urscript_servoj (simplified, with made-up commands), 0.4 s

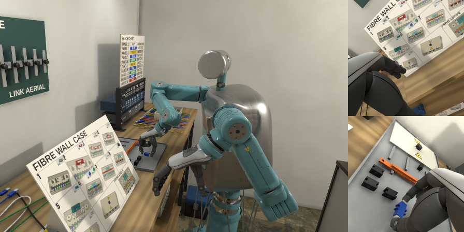R joints 105 -1 -102 112 63 -106 137, 418 27 42, 0 0 -100, 91 -41 0, 21, tips 15 22 124, 15 72 125, 7 44 65. L joints -25 55 92 120 90 -107 -5, 272 541 199, 0 0 -100, -100 0 0, 96, tips 15 12 123, 21 -106 124, 4 -106 125. Torso joints 211. Base. Camera 305 1091 574, 0 -95 -30, -100 -3 8
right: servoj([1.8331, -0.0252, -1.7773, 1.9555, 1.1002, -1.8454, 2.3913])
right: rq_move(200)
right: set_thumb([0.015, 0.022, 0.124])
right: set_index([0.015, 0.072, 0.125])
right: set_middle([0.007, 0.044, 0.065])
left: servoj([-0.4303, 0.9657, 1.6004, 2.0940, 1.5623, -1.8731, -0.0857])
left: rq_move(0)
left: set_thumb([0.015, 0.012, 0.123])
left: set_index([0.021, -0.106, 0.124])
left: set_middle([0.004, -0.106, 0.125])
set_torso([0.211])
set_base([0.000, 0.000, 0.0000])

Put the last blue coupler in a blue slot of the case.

right: servoj([2.0061, 0.2230, -1.7566, 2.1644, 1.1960, -1.7835, 2.3092])
right: rq_move(240)
right: set_thumb([0.016, 0.035, 0.121])
right: set_index([0.017, 0.060, 0.122])
right: set_middle([0.007, 0.045, 0.063])
set_base([0.000, 0.000, -0.0003])
